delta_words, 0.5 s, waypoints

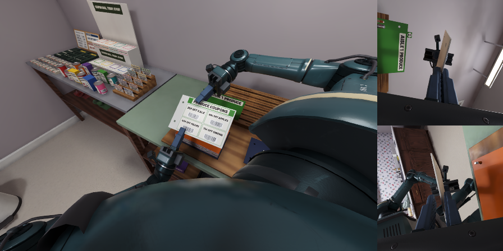R 41 299 383, -71 47 -53, 25 87 43, 16. L -22 367 293, 43 -50 75, -25 -87 -44, 2. Base. Head -35 49. Camera 514, 0 75 66, 100 0 0

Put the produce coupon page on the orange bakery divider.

R right 23 up 27 away 45 tipaway 2 ccw 1 tipright 1 L right 0 tipaway 0 close 2
